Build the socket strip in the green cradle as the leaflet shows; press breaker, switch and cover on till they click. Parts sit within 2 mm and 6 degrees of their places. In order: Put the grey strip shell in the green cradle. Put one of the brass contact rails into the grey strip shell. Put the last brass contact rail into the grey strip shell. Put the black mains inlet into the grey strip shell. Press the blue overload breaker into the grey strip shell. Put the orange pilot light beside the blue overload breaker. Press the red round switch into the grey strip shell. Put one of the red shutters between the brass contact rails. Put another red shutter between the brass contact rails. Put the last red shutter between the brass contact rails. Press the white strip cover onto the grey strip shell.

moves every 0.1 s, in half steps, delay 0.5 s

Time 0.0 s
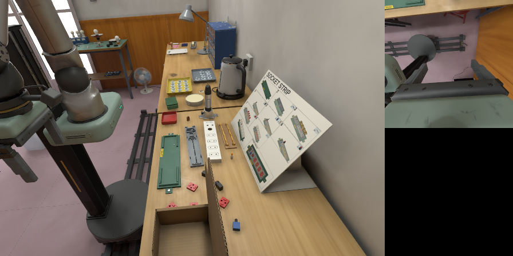C535 R417574334500600500506500400110e396471410

hold
B500500502
B500499508
B500497515
B500496522
B500495530
B500494537
B499493544
B499492550
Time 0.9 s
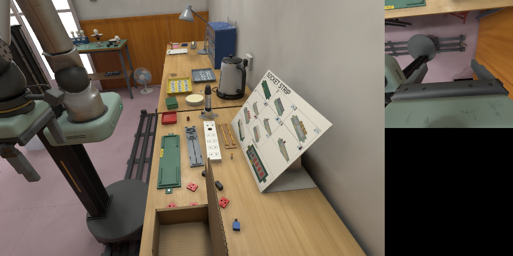C535 R418574335500600500508500400110e396471410

B499490555
B498489560
B497488565
B496487570
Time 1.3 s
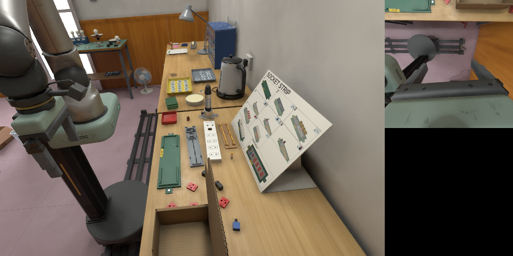C535 R430574337500600500520500402110e399471410

B496487574
B495486576
B493486578
B492486580
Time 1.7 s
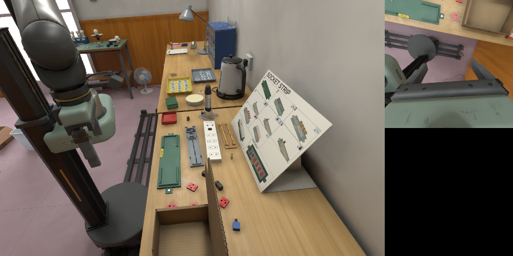C535 R447574344500600500538500407110e403471410

B492486581
B491487581
B490488581
B489489579
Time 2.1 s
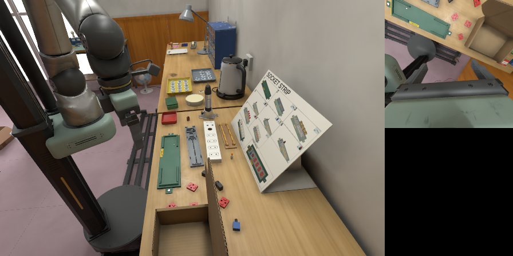C535 R465574357500600500558500419110e407471410

B489490577
B489490575
B489492572
B490493568
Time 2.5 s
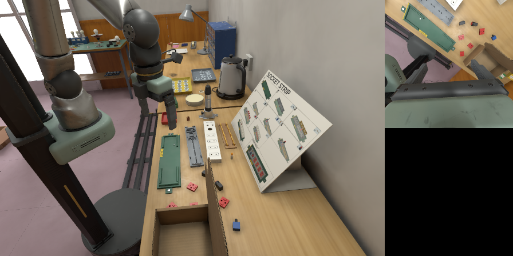C535 R479574374500600500577500436110e409471411

B490494563
B490496558
B492496552
B493497547
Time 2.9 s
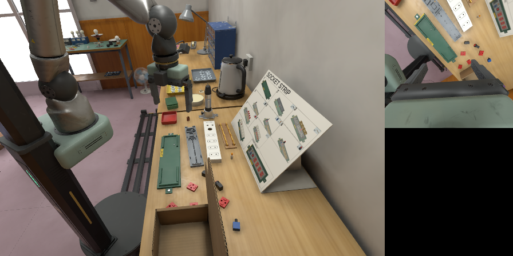C535 R486574392500600500590500456110e409471412

B494498541
B495498534
B496499526
B497500519
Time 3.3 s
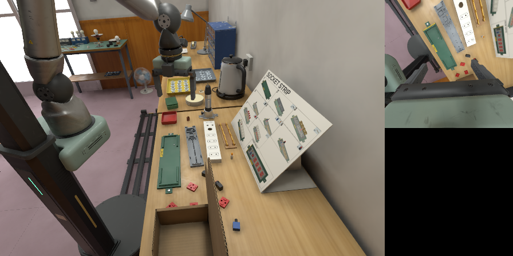C535 R487573406500600500596500471110e408471413

B498500512
hold
hold
hold
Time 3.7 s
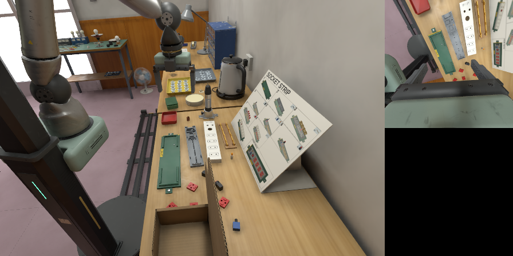C535 R486574417500600500599500483110e407471414

hold
hold
R500506500e500506500
R500518500e500518500
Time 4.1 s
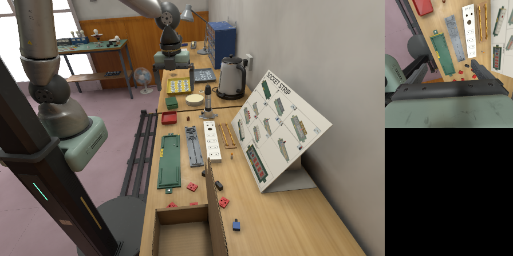C535 R485574419500600500599500486110e406471414

R500530500e500532500
R500540500e500540500
R500550500e504542501
R500548500e504540501
R500542500e501540501
R500540500e500540500
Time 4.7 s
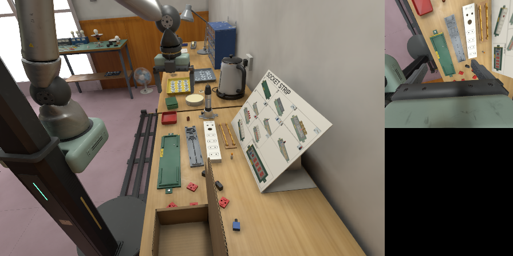C535 R485578419500600500599500486110e407475414

R500540500e500540500
R500540500e500540500
R500540500e500540500
R500538500e500540500
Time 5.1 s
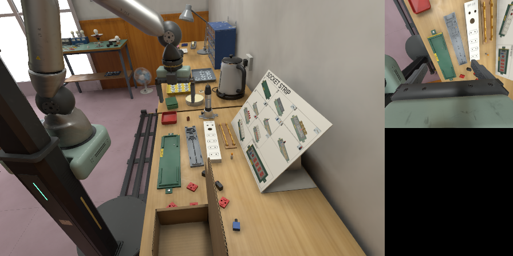C535 R485587419500600500599500486110e407482414

R500538500e499540499
R500540500e499540499
R500540500e500540500
R500538500e500540500
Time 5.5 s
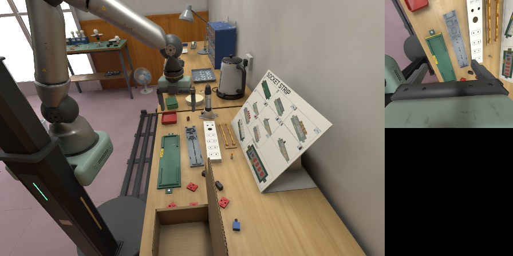C535 R485597419500600500599500486110e407493414

R500538500e500540500
R500534500e497538500
R500524500e493534499
R500510500
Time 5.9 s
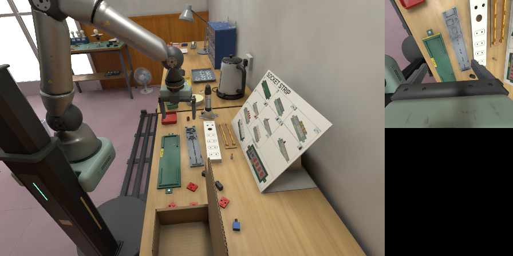C535 R485606419500600500599500486110e407502414

hold
hold
hold
hold
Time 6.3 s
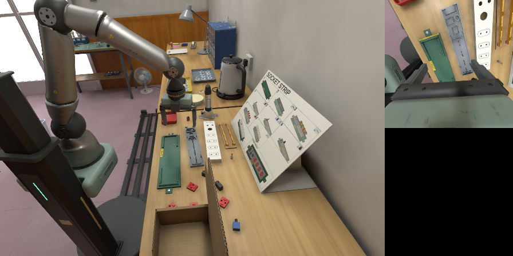C535 R485613419500600500599500486110e407510414

R511512502500490500460
R526522505500480500460
R540532507500474500470
R543534507500470500500
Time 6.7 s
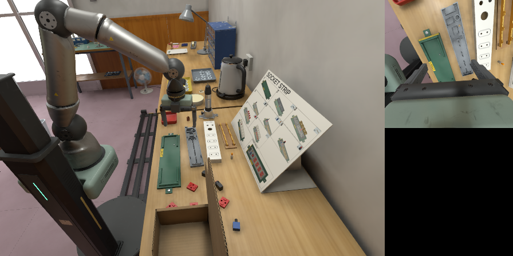C535 R485613419500600500599500486110e406511414

R534528504500476500500
R521516503500486500500
hold
R503502500500498500500
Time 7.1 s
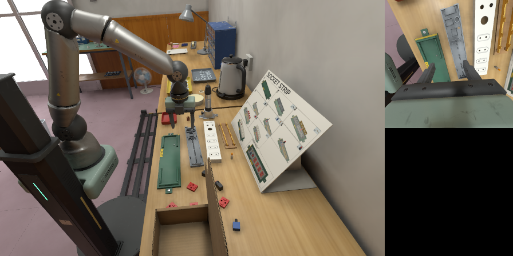C535 R489617419500600500600500496070e410512414

hold
hold
hold
hold
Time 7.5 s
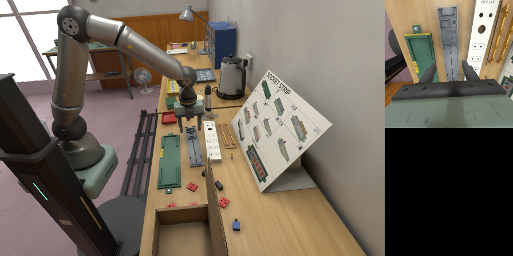C535 R496622420499600500599501511065e419516416

hold
R503520500
R506542500500500497500
R507558498
R506566497
R504556498
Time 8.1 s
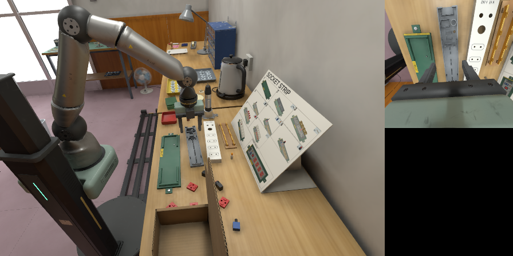C535 R496622420500600500599500512065e419516416

R500538500
R499524501
R500518500
R500512500
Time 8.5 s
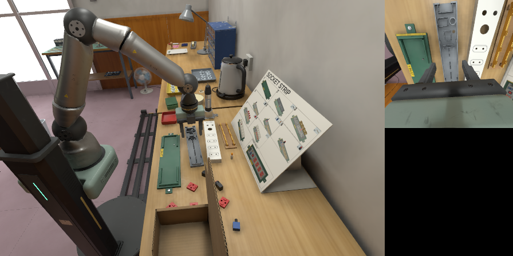C535 R497632420501600500599499512065e426519416

R500506500
hold
R500500500500500500484
hold
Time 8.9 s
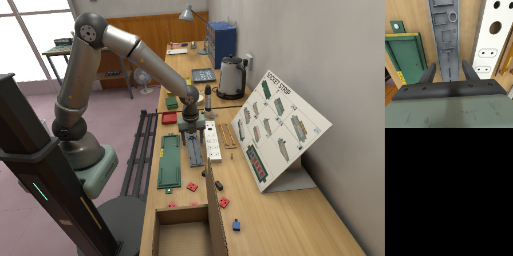C535 R497640420501600500599499512065e429521417

hold
hold
R500500500500500500494
hold
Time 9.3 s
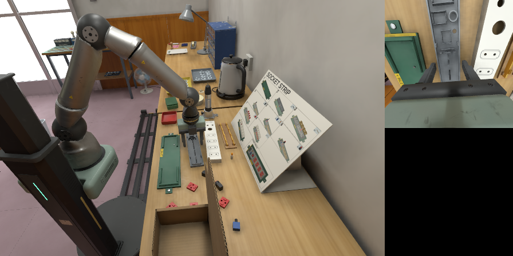C535 R497641420501600500599499512065e430522417

hold
R497476497
R491452492500502500500
R469442474
R447448457500504500500
R432466444
R428490439500504503500
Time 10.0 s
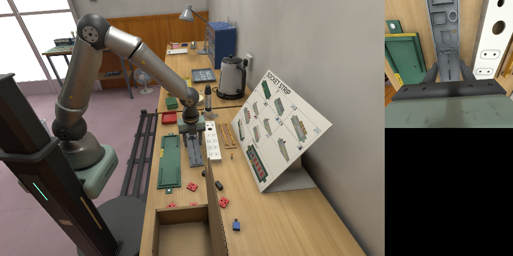C535 R497639420501600500599499512053e429521417

R429512441500504503500
R437526448500504500500
R459532468
R482528487
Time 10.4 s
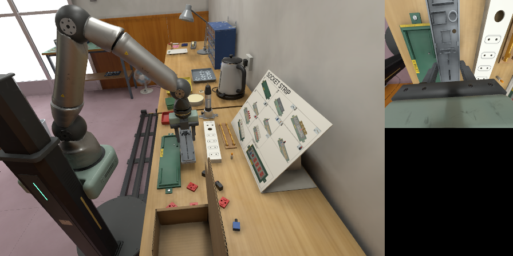C535 R489629413502600500600498509053e419515414

R496518496
hold
hold
hold
